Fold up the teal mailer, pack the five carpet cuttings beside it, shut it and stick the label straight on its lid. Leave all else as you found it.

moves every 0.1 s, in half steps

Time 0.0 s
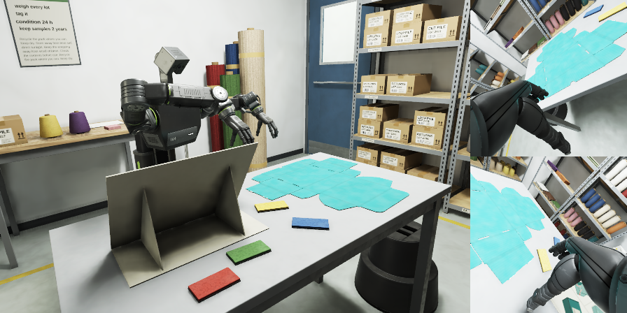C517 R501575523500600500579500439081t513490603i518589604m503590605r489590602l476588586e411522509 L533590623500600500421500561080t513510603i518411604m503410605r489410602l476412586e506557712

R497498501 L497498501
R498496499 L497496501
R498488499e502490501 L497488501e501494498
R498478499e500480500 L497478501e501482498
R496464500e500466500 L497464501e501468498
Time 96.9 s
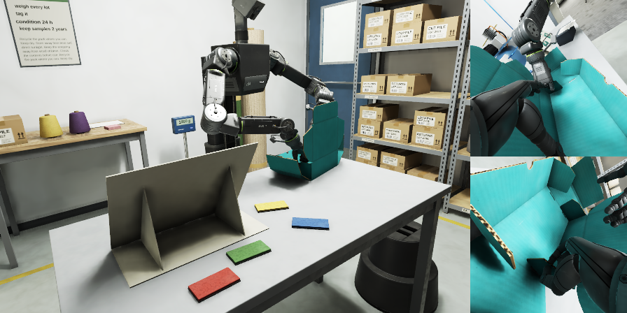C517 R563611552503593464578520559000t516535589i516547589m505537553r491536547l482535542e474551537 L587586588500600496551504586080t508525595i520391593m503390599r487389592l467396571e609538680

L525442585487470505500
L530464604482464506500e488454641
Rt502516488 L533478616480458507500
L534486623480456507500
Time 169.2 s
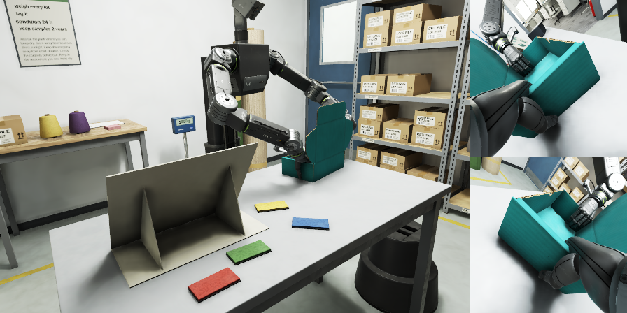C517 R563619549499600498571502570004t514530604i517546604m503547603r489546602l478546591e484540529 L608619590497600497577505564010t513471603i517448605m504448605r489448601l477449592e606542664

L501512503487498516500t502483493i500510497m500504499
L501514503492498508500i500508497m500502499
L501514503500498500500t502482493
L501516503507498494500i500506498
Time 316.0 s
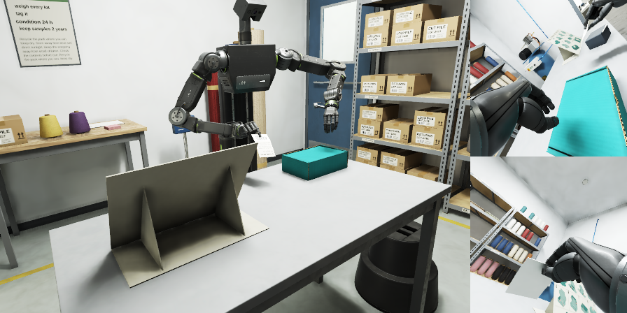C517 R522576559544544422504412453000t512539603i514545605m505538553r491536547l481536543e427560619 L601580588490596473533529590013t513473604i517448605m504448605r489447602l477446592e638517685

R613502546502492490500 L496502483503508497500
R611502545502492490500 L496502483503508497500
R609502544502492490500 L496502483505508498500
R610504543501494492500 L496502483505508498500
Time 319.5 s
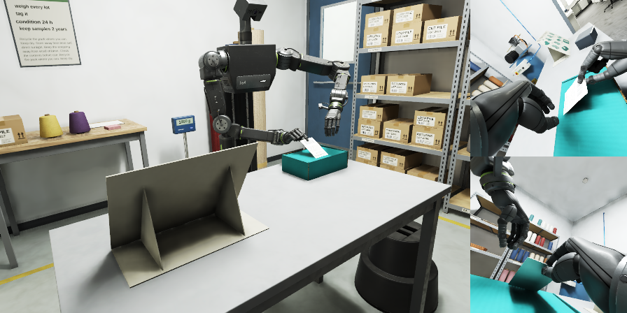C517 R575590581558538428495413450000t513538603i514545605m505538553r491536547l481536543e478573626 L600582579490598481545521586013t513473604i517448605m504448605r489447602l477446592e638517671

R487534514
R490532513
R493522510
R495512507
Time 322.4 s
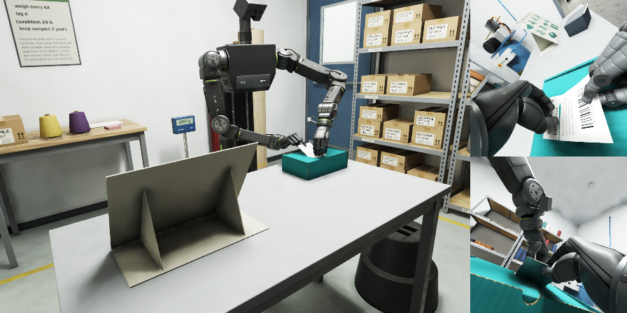C517 R573595583559539429502412453000t513538603i514545605m506538553r491536547l481536543e476573626 L585600567497600496547505588012t513473604i517448605m504448605r489447602l477446592e628529650

hold
Rt504513495i503485493 Lr500503500l500502500
Rt502504498i501495498 Lt500496499i500502499m500501499r500506500l500505500
Rt500499500i500501500 Lt500494498i500503499m500502499
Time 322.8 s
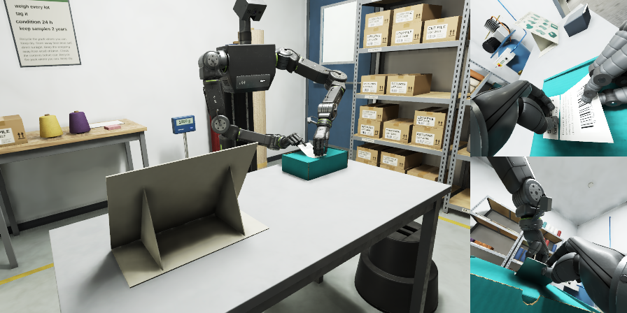C517 R573595583559539429502412453000t513537604i514545605m506538553r491536547l481536543e476573626 L585600567498600496547505588011t513473604i517449605m504448605r489451602l477449592e628529650

Rt500499500i500501500 Lt500494499
Rt501498500i500502500 Lm500501500
Rt501498500i500502500 L496512498
Rt501492500i499506500m500500501r500499501l500499501
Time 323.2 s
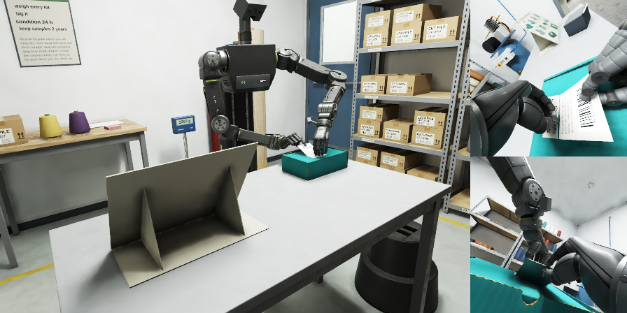C517 R573595583559539429502412453000t512534604i514547605m506538553r491536547l481536543e476573626 L585600568498600496547505588009t513472603i517451604m504449604r490453602l477451592e628529650

Rt501487500i499509500m500500502l501498504
Rt501486500m500499506r500500504l500499503 Lt500502501i500497501m500498501r500494500l500495500
Rt501488500m500497505r500499503l501499504 Lt500503501
Rt501492500m500499506r500499506l500499503 Li500496501
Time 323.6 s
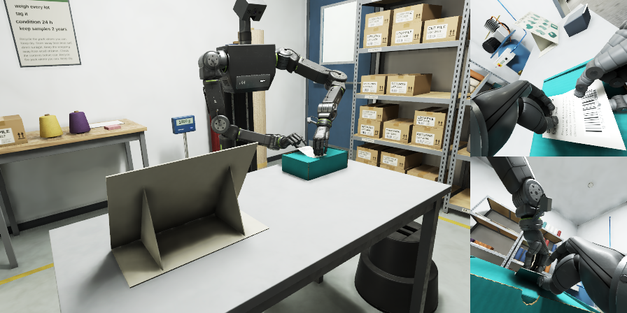C517 R573595583559539429502412453014t512520604i513556605m506536558r491535550l482534547e476573626 L584600567498600496547505588011t512473604i517449605m504449605r489448602l477447592e628529650

Rm500501503l501499503 Lt501503501i500497501
Rt502498501i500500501m500501503 Lt501502502
Rt502500501r500500502 Lm500498501
R497498503t502501501l500500501 Lt501502502
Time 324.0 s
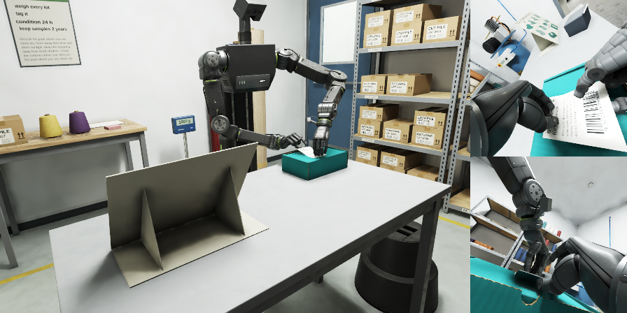C517 R573595583559539429502412453017t512517604i513556606m506537561r491534555l482533549e476573626 L584600567498600496547505588013t512473605i517447605m504447606r489447602l477446592e628529650

R490498513t502502501m500500501 Li500501500m499500500
R481496524t502503500 Lt501503501m500501500
R472492536t502504500
R461488540t500504500
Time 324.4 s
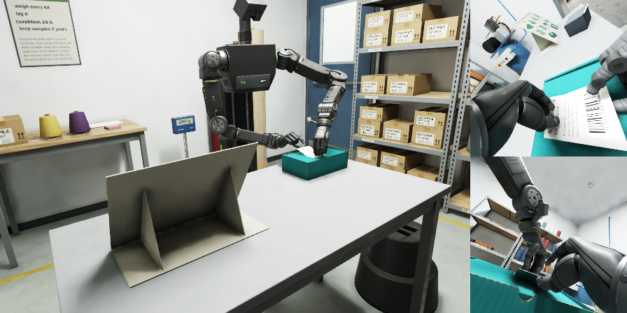C517 R570594587559539429502412453013t514521605i513556606m506537562r491534555l482533550e474573627 L585600567498600496547505588013t514473605i517448605m503448606r489447602l477446592e628529650

R451480529500500504500 Lt499503500
R438472513501500507500t499501500
R421460497503498512500
R407450484504498515500
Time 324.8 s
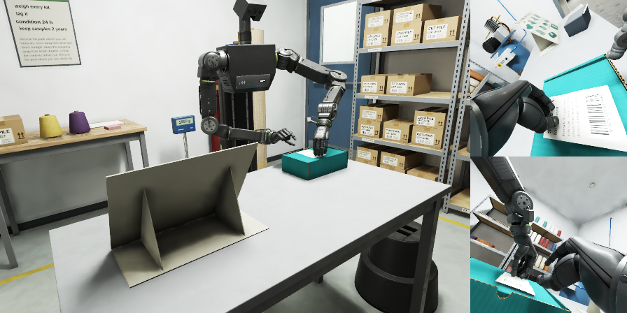C517 R561590589558543430507413452012t513522605i513556606m506537562r491534555l482533550e463573629 L584600567498600496547505588013t513473604i517448605m504448606r489447602l477446592e628529650

R397442476503498519500
R398442474503500519500 Lt499503501
R425456481
R457474488501500507500
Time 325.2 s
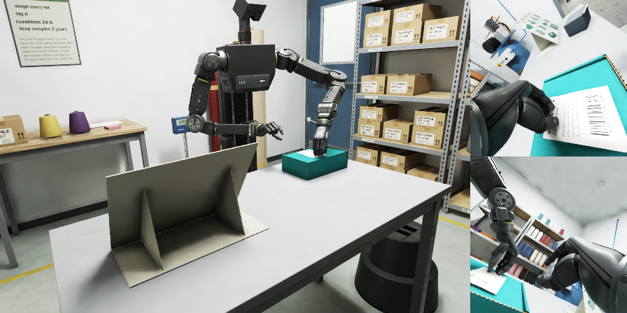C517 R546582586554550432515415450012t513522605i513556606m506537562r491534555l482533550e445570629 L584600567498600496547505588013t512474604i517448605m504448606r489447602l477446592e628529650

hold
Lt500503501
hold
Lt500503501
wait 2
R501502498
R502502496
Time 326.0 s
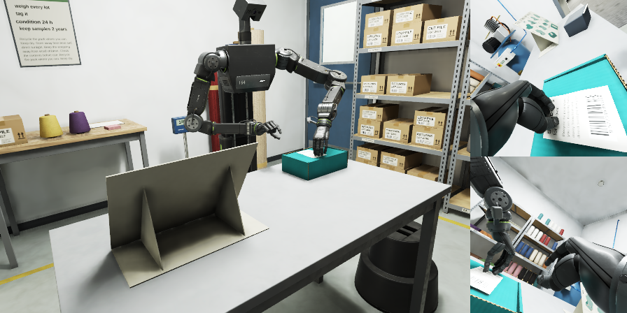C517 R545581586553550432515415450012t513522605i513556606m506537562r491534555l482533550e443569628 L584600567498600496547505588013t512474604i517448605m504448606r489447602l477446592e628529650

R502502496
hold
hold
hold
L497514507
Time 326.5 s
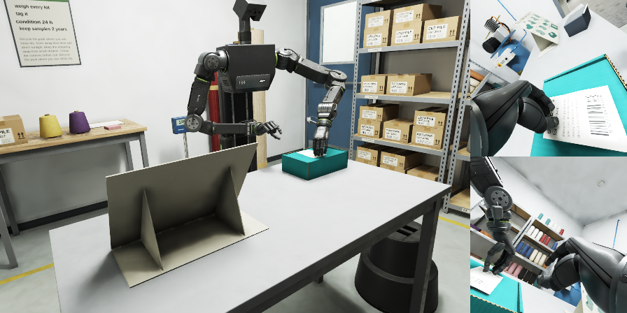C517 R545581586553550432515415450012t513522605i513556606m506537562r491534555l482533550e443569628 L584600567498600496547505588013t512474604i517448605m504448606r489447602l477446592e628529650

L493512512
L490512518
L490512519t502504502
L491510516t504505502
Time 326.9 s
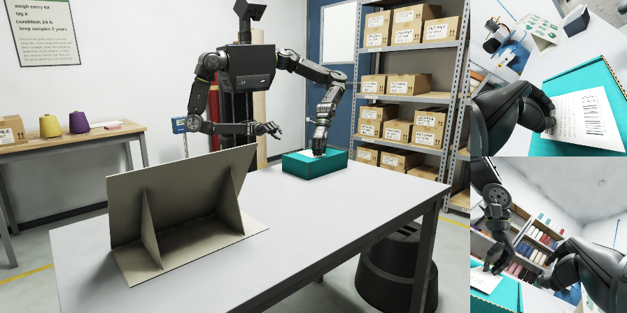C517 R545582585553550432515415450012t513522605i513556606m506537562r491534555l482533550e443569628 L583600569498600495547505588010t508470604i517448605m504448605r489447602l477446592e629530651

Lt506507502
L493510510t508508503m500499500
Lt509509502
Lt509509502
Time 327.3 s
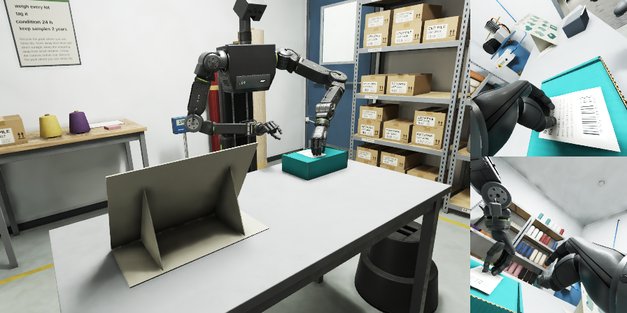C517 R545581585553550432515415450012t513522605i513556606m506537562r491534555l482533550e443569628 L583600569498600495547505588011t509471604i517448605m504447605r489447602l477446592e629530652

Lt509509502
Lt509509502
L496500509m500501500
L492490514t508509502
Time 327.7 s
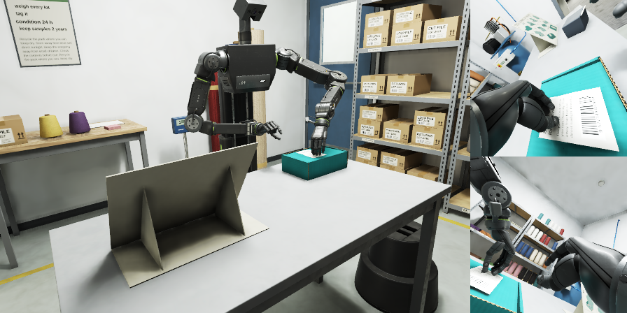C517 R545582585553550432515415450012t513522605i513556606m506537562r491534555l482533550e443569628 L583600570498600496547505588014t515474605i517448605m504448605r489447602l477446592e629530652

L484486528t507508501
L476488542t503505500
L474494545t496497499
L476506542t494494499
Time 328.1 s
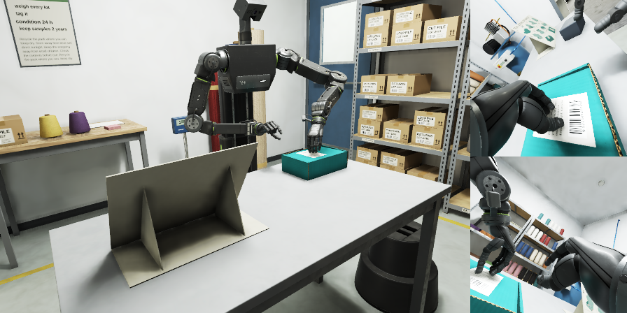C517 R545581585553550432515415450012t513522605i513556606m506537562r491534555l482533550e443569628 L580598576498600496547505588018t517479605i517448605m504448605r489447602l477446592e630531656

L484516528t494494499
L489524515500500500500
L495520507
L496514505
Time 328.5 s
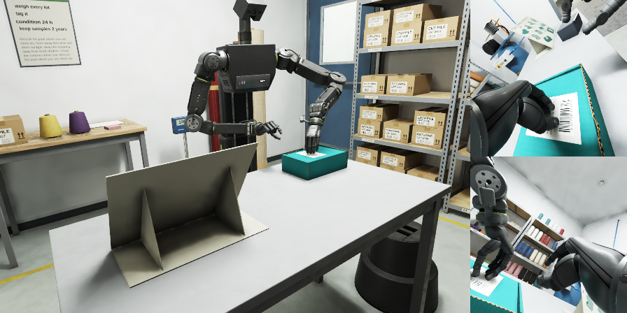C517 R545581586553550432515415450012t513522605i513556606m506537562r491534555l482533550e443569628 L578600578498600495546505588013t512474604i517448605m504448605r489447602l477446592e630532658

L496502505t500499500e502496496
L495492507
L487486521
L480486533
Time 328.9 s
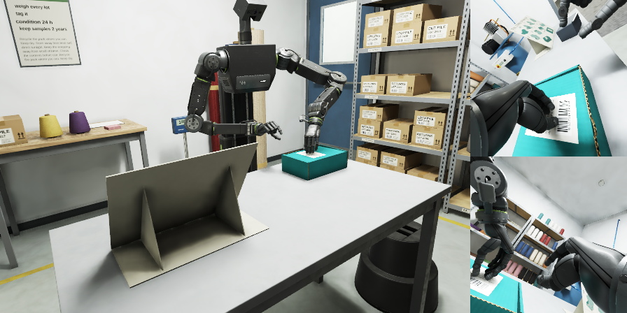C517 R545582585553550432515415450012t513522605i513556606m506537562r491534555l482533550e443570628 L577599580498600496547505588013t512474604i517448605m504448605r489447602l477446592e630531658

L475492539
L478506536
L484518523
L491524511
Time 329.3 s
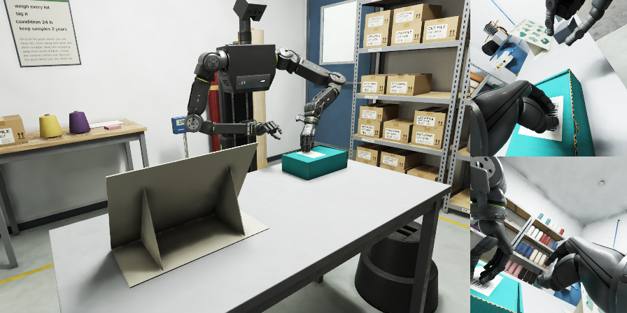C517 R545581585553550432515415450012t513522605i513556606m506537562r491534555l482533550e443569628 L574600585498600495547505588013t512474604i517448605m504448605r489447602l477446592e631533662

L496518505
hold
hold
Lt502501501
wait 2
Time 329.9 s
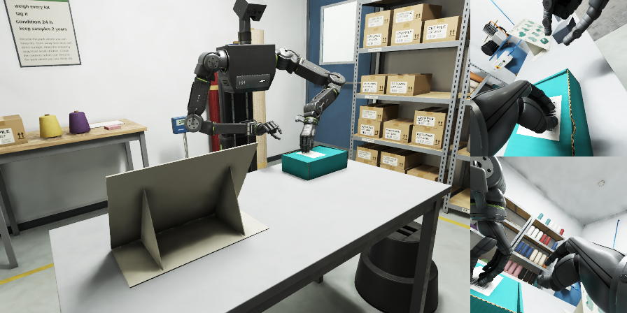C517 R545581586553550432515415450012t513522605i513556606m506537562r491534555l482533550e443569628 L574600585498600495547505588012t511473604i517448605m504448605r489447602l477446592e630533662

R487496495502498505500t500496500i500504500 L503488503t503508501i500494500m500494500r500495500l500494500
R473492491505498509500t500490500i500510500 L507462509t503516501i500489500m500488500r500489500l500489500
R462488488505496513500t500485500i500515500e457482484 L516440520496496500500t503525500i500484500m500488500r500484500l500487500
R455486487507496514500t500483500i500517500 L524428534493492501500t500520499i500483500m500486500l500483499
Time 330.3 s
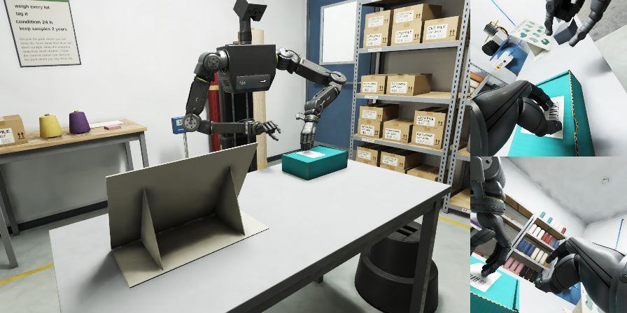C517 R542581584552553433519417448025t513514605i513565606m506537562r491534555l482533550e439568627 L575596586498600495546505589035t514486605i517438606m504438606r489437603l477436592e632531664

R453486489507494514500t500482499i500518499 L540434554488484503500t499516499i500482500m500484500r500484500l500483497
R453486487507494514500t500482499i500516499 L553444568485478504500t498514499i500482499m500481500r500482500l500484495
R452486486506494516500t500486498i500513498 L565450578481474505500t499513499i500485499m500481500r500481500l500488495
R452486486508496517500 L570454582478472506500i500491499r500488499
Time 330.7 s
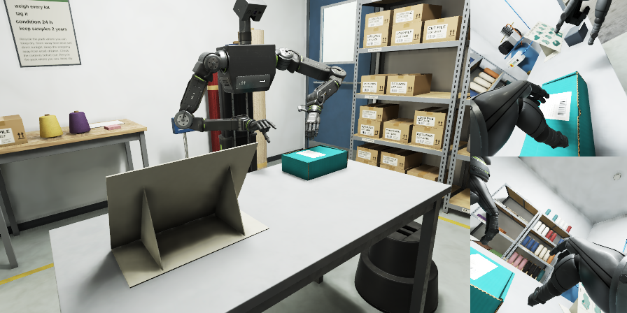C517 R535579582550560437528421446057t513492604i513587605m506537562r491534555l482533550e431564624 L583587595497599487537513592077t513506604i518415605m503417606r489416603l476416588e636524679

R452486486508496517500 L571454584478472506500i500496499m500493499l500496498
R450486485508494517500 L570456586478472506500
R451486483508494517500 L569456588478472506500
R451486483508494517500 L567456587481472505500
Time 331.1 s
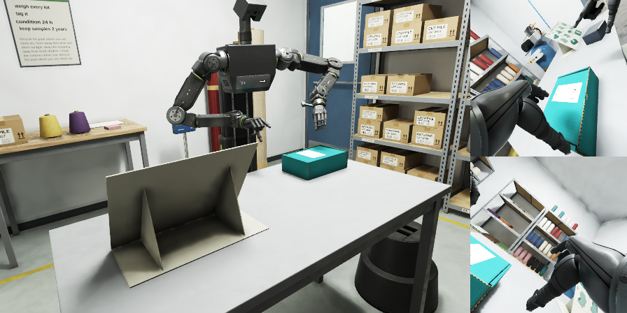C517 R527577580546568442537426443061t513489603i513589604m506537562r491534555l482533550e423558621 L595580607497597474520526594080t513510603i517414605m503410605r489410602l476412586e637511698

R451484483508496517500 L567456587481472505500
R453486487506496516500 L561458582481474505500
R465490490504496510500 L542468559485482504500
L522482535
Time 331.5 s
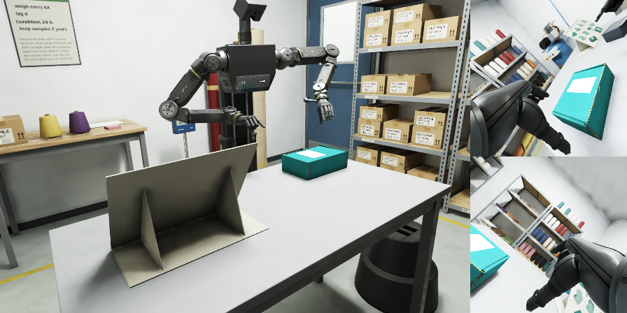C517 R520575578541573446544432441061t513489603i513589604m506537562r491534555l482533550e416551617 L605573619499593464506536593080t513510603i517414605m503410605r489410602l476412586e635493707

hold
hold
hold
hold
